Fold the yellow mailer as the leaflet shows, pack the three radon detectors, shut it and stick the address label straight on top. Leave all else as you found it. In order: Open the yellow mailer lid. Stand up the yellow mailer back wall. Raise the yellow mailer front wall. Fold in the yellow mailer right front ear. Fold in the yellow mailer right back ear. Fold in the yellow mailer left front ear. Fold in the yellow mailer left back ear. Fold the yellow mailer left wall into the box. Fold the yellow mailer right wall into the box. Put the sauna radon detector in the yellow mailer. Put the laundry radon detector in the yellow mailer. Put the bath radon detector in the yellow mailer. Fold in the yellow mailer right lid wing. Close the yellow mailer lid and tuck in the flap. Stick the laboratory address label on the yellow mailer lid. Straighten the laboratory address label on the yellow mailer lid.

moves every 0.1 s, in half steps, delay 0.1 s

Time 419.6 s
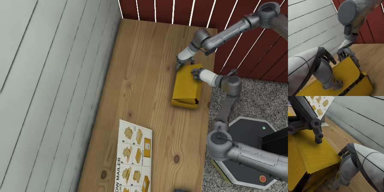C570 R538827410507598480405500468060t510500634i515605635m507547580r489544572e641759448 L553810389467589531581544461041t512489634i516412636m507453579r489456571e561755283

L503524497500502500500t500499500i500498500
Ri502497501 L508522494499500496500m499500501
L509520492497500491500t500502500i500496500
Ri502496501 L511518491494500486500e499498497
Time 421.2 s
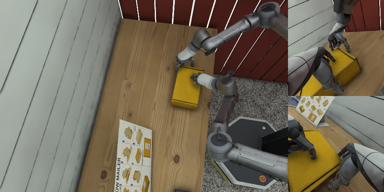C570 R538827410507598480405500468059t510499634i516602636m507547580r489544572e641759448 L559824387490597521588518456056t511497634i516397635m507453581r489456571e562758282

Li501504501
Ri500499500
Li501505500
R500482500 L501484496e492486498
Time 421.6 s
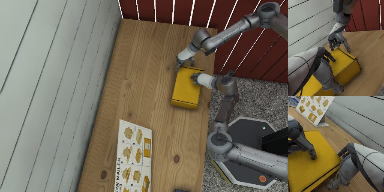C570 R538827410507598480405500468059t510499634i516602635m507547580r489544572e641759448 L559824387490597520588518456056t511497634i516398635m507453581r489456571e562758282

R495448503 L501452492i500505500e482466492
R496428486499498504500 L494428473t500499500e470454476
R501434450497494510500t500502500i500497500m500500498r500500498 L484426446500502500500i499500500e462452448
R508454416494490513500t500501500i500499500m499500500r500499500 L474440422497504501500t501498500i500502500e459452426
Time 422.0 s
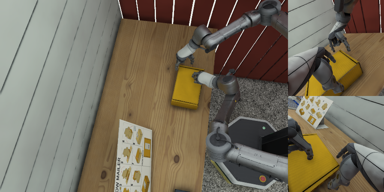C570 R537817408505598480406498467058t510500634i516601636m507547580r489544572e642754450 L558814383491598520588518456053t511497634i516403635m507453581r489456571e557750277

R511474401491490514500m500500501r500499500 L469454408497506501500t500498500i500504500m500500499e463458413
R515488395491488514500t500502500i500498500m500500499r500500499 L468464404497506501500t500498500m500500497r500500498e468462404
R518494392491488514500t500500499i500499500m501500500r500501500 L467466401497504501500t500498500m500500499r500500501e475462402
R516492392491488516500t501503500i500497500 L467468401496504501500t501496500i500502500m500500501r500500501e481462402
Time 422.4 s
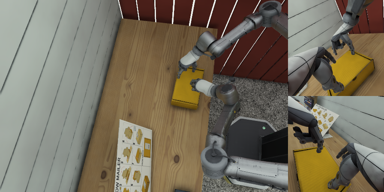C570 R539811388497597475409487460055t511502634i516599636m507547579r489543570e643761447 L552805365490598519586518453049t511495634i516406635m507453579r489456570e550742257

R516492392491488516500t500501500m500500501r500500501 L467468401496506501500t501496500i500502500e486456399
R515492394491488514500t500503500i500497500m500500499r500500499 L467466401497506501500t501496500i500504500e493456397
R515492394491488514500t500503500m499500500r500500501 L467466401497504503500t501496500e499454397
R515492394491488516500t501505500i500497500 L467466401497504503500i500504500e508456397
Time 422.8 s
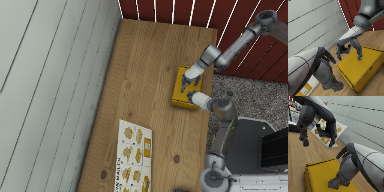C570 R542810365490594468415475454051t511504634i516596636m507547579r489544571e641772440 L544798344490598518584518449043t512490634i516410635m507453580r489456572e549733236

R517492394491488516500t500503500i500497500r500499500 L468466404496506501500t501497500e514452397
R517494394491490516500t500503500i500497500m500500498r500500498 L468466404496506501500t501497500i500504500e521448395
R515492394491490516500m501500501r500500499 L468468404497504501500e527450402
R515494394491488516500t500501500r500500501 L468468404497504501500t501498500i500504500
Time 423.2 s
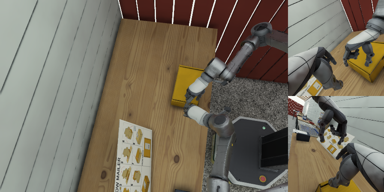C570 R544808343482590462422463449046t512508634i516593636m506547579r489543570e640786429 L537790324489598516582518446037t512487634i516414635m507453580r489456572e553723214

R515492394491488516500t500503500i500497500m501500500r500500499 L468468404497504501500t501498500
R515494395491488514500t500501500i500499500m499500500r500500501 L468468404497506501500i500504500
R515492395491488514500t501503500i500497500m499500500 L468466404497506501500t501498500e554446417
R517492396491488516500t501503500i500496500 L468466404497504501500t501497500i500504500e557440420
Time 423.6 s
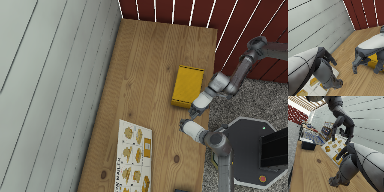C570 R547806321476586454431452445043t512510634i516591636m507547580r489543571e636796415 L530784304488598515580518442033t513485634i516418635m507453580r489456572e563713194

R517492396491488516500 L468466404496504501500t501497500e560448431
R517494396491488516500t501503500i500496500 L469466406496504501500t501497500i500504500e561452434
R515494395491490516500i500498500 L469468406497504501500t501496500e563454440
R515492395491490516500t501503500i500497500 L470468411497504501500i500503500
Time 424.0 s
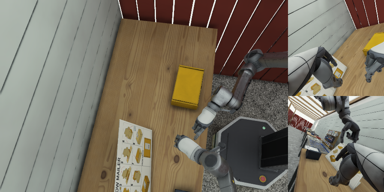C570 R549804298471580447442441443037t512513634i516586636m506547580r489543572e635804399 L523777284488598513578518439027t513481634i517422635m507453580r489456572e576702180

R517494396493488515500 L472470417497504501500t501496500
R514492397493488517500t500502500i500497500 L477476434497504501500t501496500i500502500
R514492397491488516500t501502500 L484484453
R517494396491488516500t501502500i500497500 L490488465497502501500t501497500i500502500
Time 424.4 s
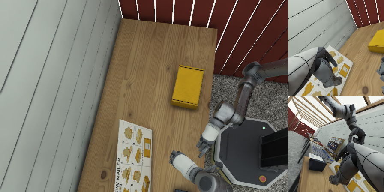C570 R552803276467573440454432443033t513516634i516583636m506547580r489543572e632809383 L518771268487598512576518437021t514476634i517424635m507453580r489456572e586696173

R516492398491488514500t501503500 L491488470t500500501i499500500
R514494410492490512500t501503501i500497500 L493490477t500499500i500503500m500500498r500500499
R511494432493492510500t501504501 L497494489i500501500m499500500r500501500
R508496450495494509500t500499500i500499500 Lr500501500
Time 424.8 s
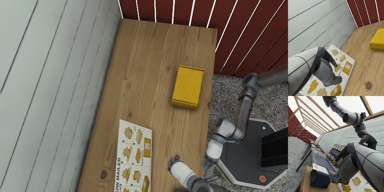C570 R555801255466566434465425443028t513519634i517581636m506547580r489543572e630810370 L516769262487598511575518436019t514475634i517426635m507453579r489456571e589694172

R506496462496496507500t500502499i500496499m500500499r500500499 Lt500497500i500502500m500500499r500500499
R507496466496496505500t500502500i499498500m501500500r500500499 Lt500500501i499500500m501500500r500499500
R507498466496496505500t500503500i500497500 Lt500499500i500502500
R506498475t500503500i500498500m500500499r500500498 Li500499500m500500501
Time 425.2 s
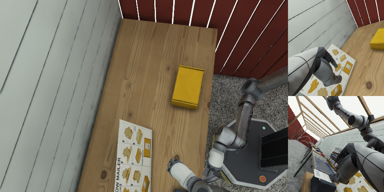C570 R555800247465563430471422445025t514522634i516578635m507547579r489543571e628809364 L516769262487598511575517436017t515473634i516427635m507453579r489457571e589694172

R504500489t500501500i500501500m500500501r500500501
Rr500500501
hold
hold
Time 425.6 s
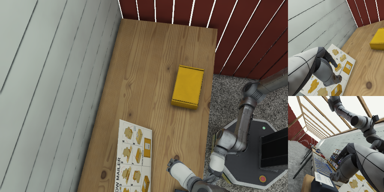C570 R556800244465562430472421445024t514523634i516579635m507547580r489543571e628809362 L516769262487598511575517436017t515473634i517426636m507453580r489456571e589694172

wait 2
R503500505 L503498503
hold
R503500503
L503500503
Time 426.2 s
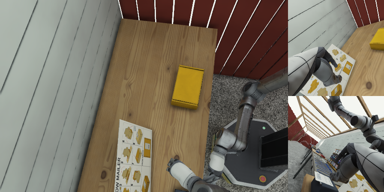C570 R556800245465562430472421445024t514523634i516579635m507547580r489543571e628809363 L516769262487598511575517436017t515473634i517426636m507453580r489456571e589694172

hold
R503504499499500502500
R499530489497500503500t500501500i500499500
R497560476492500504500t500502500i500498500
R496584465490500505500t500503500i500497500m500500499
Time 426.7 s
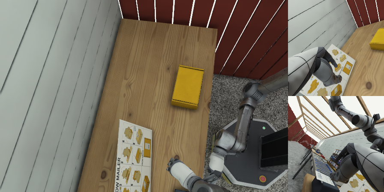C570 R555806242464560428473420447022t514524634i516578635m507547580r489543571e630810360 L516769262487598511575517436017t515473634i517426636m507453580r489456571e588694172

R497588463490500505500t501507499i501493499m500500497r500500497
R497558476t500501500i500498500m500501500r500500501
Rt500498500i500501500r500500501
R501502503
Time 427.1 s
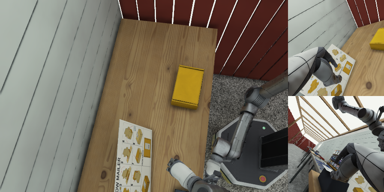C570 R554818236462555426475417451018t515527634i517575635m507547580r489543571e631810355 L516769262487598511575517436017t515473634i517426636m507453580r489456571e588694172

Re506504500
Re514506494
Re519508487
Re523508480
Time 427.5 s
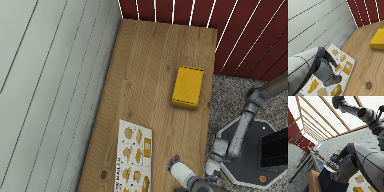C570 R554818237462555426475417451021t514525634i517576635m507548580r489543571e633811354 L516769262487598511575517436017t515473634i517426636m507453580r489456571e589694172

R499508489499498502500t500501500e503500484
R494532467497498503500t500506499i500495499m500499498r500500498e449478496
R484544453t500502500i499498500m500499500r500501500
R474532450497500501500t500503500i500497500r500500499
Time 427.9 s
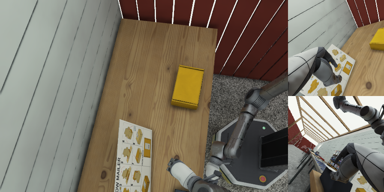C570 R553823230462554424476416452016t515528634i517573635m507547579r489544570e626808352 L516769262487598511575517436017t515473634i517426636m507453580r489456571e589694172

R475512452t500498501i500502501r500500501e429456471
R482502458500500500500i500501500e447462468
R486500466t500504499i500495499m500501499r500500499e455464471
R485498468t500502500i499499500m499501500r500500501e455462471
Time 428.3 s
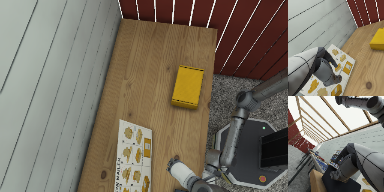C570 R548825221462553424477415453016t515528634i517573635m507547580r489544571e613799346 L516769262487598511575517436017t515473634i517426636m507453580r489456571e589694172

R487500475t501504500i500496500r500500501e462468475
R494498486t500503500i500498500r500500501e480482485
Rt500500501i500499500m500500501
Rt499500500i500499500
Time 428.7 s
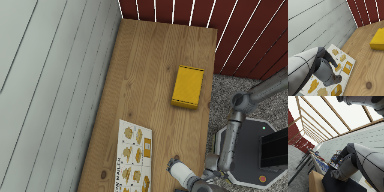C570 R546825217462553424476415453011t515531634i517571635m506547580r489544572e608795343 L516769262487598511575517436017t515473634i517426636m507453580r489456571e589694172

Rt500505499i500495499m500500499r500500498
R501500503t501503500i500498500m500500501r500500499
Rt501504500i500496500m500500501r500500501
Rt500503501m500500501r500500501
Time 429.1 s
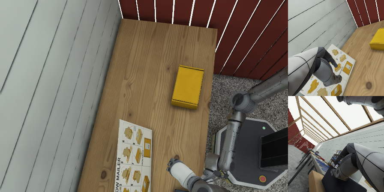C570 R546825218462553424476415452007t516534634i517568635m507547580r489544571e608795343 L516769262487598511575517436017t515473634i517426636m507453580r489456571e589694172

Rt501504500i500496500
Rt501505500i500496500
Rt501505500i500496500
Rt501504500i501496500
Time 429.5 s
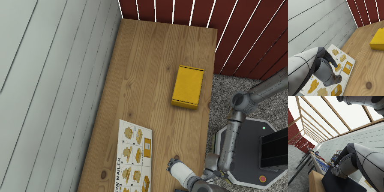C570 R546825218462553424476415452000t517540635i517563635m507547581r489544571e608795343 L516769262487598511575517436017t515473634i517426636m507453580r489456571e589694172

Rt501505500i501496500
Rt501505500i501496500
Rt500501499i500499499
Rt500506498i500494498m500500498r500500498
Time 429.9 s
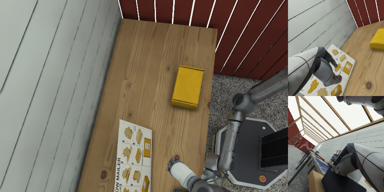C570 R546825218462553424476415453000t517542635i518561636m507547581r489544571e608795343 L516769262487598511575517436017t515473634i517426636m507453580r489456571e589694172

Rt501507497i501493497m500500496r500500497
Rt500507498r500500497
Rt500507498i501493498m500500497r500500497
Rt500506498m500500497r500500497
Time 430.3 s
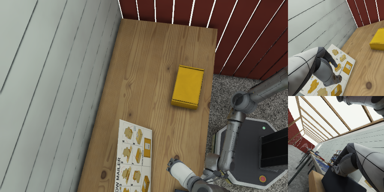C570 R546825218462553424476415453000t517544634i518560635m507547577r489544568e608795343 L516769262487598511575517436017t515473634i517426636m507453580r489456571e589694172

Rt500505498m500500497r500500497
R504492501t500506498m500500497r500500497
R508476501t500506498m500500497r500501497e518514504
R512458502t500506498m500500497e503506516
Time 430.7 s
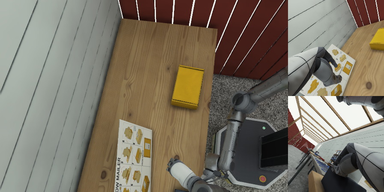C570 R546822217462553424476415452000t518544634i518558635m507547572r489544563e609796343 L516769262487598511575517436017t515473634i517426636m507453580r489456571e589694172

R515448505t500507498m500500497r500501498e461476536
R509450511t500505499m500501498r500501499e429450544
R505446516t500505499e414430544
R503430530t500505498e407410554
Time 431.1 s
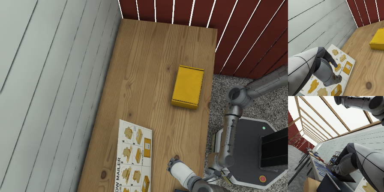C570 R548813219462553424476415453000t518545634i518558635m507548570r489545562e598788351 L516769262487598511575517436017t515473634i517426636m507453580r489456571e589694172

R504420541t500505498e414406559
R504428541t500505498e438424549
R503446528t500505498e464448535
R502470513t500505498e484474516
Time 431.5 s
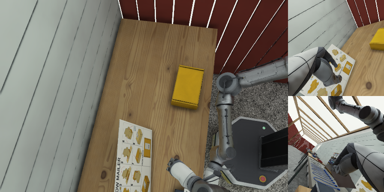C570 R548798227462553424476415452000t518545634i518558635m507548570r489545562e584772361 L516769262487598511575517436017t515473634i517426636m507453580r489456571e589694172

Rt500505498e496494505
Rt500505499
Rt500505499
R503498509t500505498
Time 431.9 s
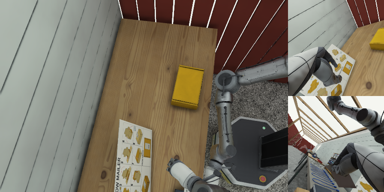C570 R548798227462553424476415452000t518545634i518558635m507549570r489545562e584771362 L516769262487598511575517436017t515473634i517426636m507453580r489456571e589694172

R503498528t500505498
R503498549499500502500t499505498
R502498566501500503500t499505498
R505498575501500503500t499505498
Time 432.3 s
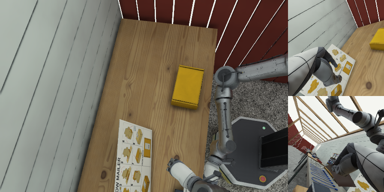C570 R548797236462553424477415452000t518545634i518558635m507549570r489545562e584770371 L516769262487598511575517436017t515473634i517426636m507453580r489456571e589694172

R505498590501500503500t499505498
R505498602501500504500t499505499e525506598
R505496609t499505499
R505498609t499505498
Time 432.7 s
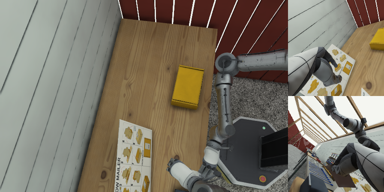C570 R549797256460553425479415451000t518545634i518558635m507549570r489545562e588770390 L516769262487598511575517436017t515473634i517426636m507453580r489456571e589694172

R505498609501498504500t499505498i501495498
R505498609t499505498 L504500508
R505496609501500504500t499505498e567512591 L506506527501498498500
R505498609t499505499 L509514551503496497500
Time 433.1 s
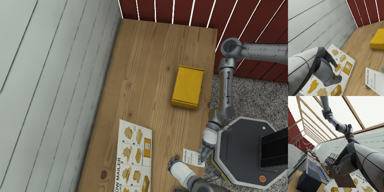C570 R550796278459553425481415451000t518545634i518557635m507549570r489545562e598770410 L516769264487599512575517437017t515473634i517426636m507453580r489456571e587695173

R503498608501500504500t499505499 L510524575504496493500t500498500i500503500m500500499r500500499e446522537
R504498606t499505499 L513528590507494492500t500499500i499501500m499500500r500501500e436528549
R504496606499498504500t499505498 L514530601507492492500t500498500i500503499r500500499e429536559
R506498607499500504500t499505498e665616504 L517530604507492492500t500501500i500501500m500500501r500500501e429542563
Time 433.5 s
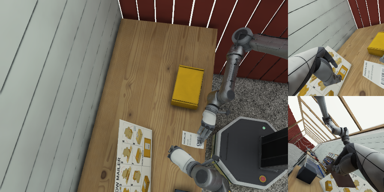C570 R550795303459552425484415450000t518545634i518558635m507549570r489545562e621780423 L518776285493599516580515441014t515471634i517429635m506453580r489457571e575701182

R506504613501502503500t499505498e640586496 L516530606506492494500t500499500i500502500e431546570
R505498609501500504500t499505498 L515532605506492494500t500499500i500502500m500500498r500500499e436546576
R503498608t499505498 L513534605507492492500i499500500m500499500r500501500e440550582
R504496606499500504500t499505498 L515532605509492492500t500498500i500503500m500500499r500500499e447548582
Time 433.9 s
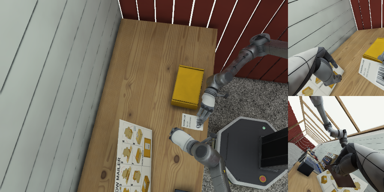C570 R551795326457552426485415449000t518545634i518558635m507549570r489545562e645792425 L521783307498598520584512447013t515470634i516430635m507453579r489457571e561710197

R504496606501500504500t499505499 L515530604509492492500t500501500i500499500m500500501r500500501
R504496606t499505499 L515532604507492492500t500499500i500501500
R504496606499500504500t499505499 L515532604507492492500i499499500m500500501
R502496606499500504500t499505498e531492516 L515532605507492492500i499500500e470546593
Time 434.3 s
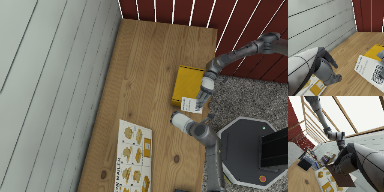C570 R552794346456551427487415448000t518545634i518558635m507549570r489545562e655792428 L524788327503597524587509452012t515470634i516430635m507453580r489457572e552720216

R502496606501500504500t499505498e523486520 L515532604509492492500t500498500i500503500r500500499e476544595
R504496606t499505498e517484520 L516532602508492494500t500501500i500501500r500500499e482546595
R504498606499500504500t499505498e512486516 L514530599506492494500t500499500i500502500e490546591
R502506599499500504500t499505498 L513528590506492494500i500499500r500500501e495544587
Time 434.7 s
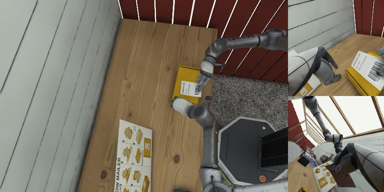C570 R552794369454551427489415448000t518545634i518558635m507549570r489545562e660789432 L527795349507595529590506457011t515469634i516431636m507453580r489457571e548729236

R500532584t499505498 L510520573506494496500e500534567
R500554559501500503500t499505499 L509516551505496497500i500500499e502524547
R499562529t499505499 L507512538505496497500i500501500
R500554506t499505498 L505510529
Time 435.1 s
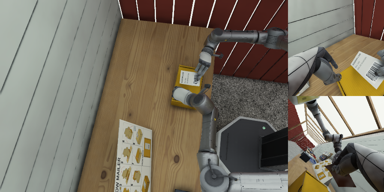C570 R552803382453550427491415448000t518545634i518558635m507549570r489545562e660790430 L528799362509594532592504461009t516468634i517432635m507453580r489457572e548734248

R501532498t499505498 L503506516
R501510496t499505498 L501500503
Rt499505498
Rt499505498
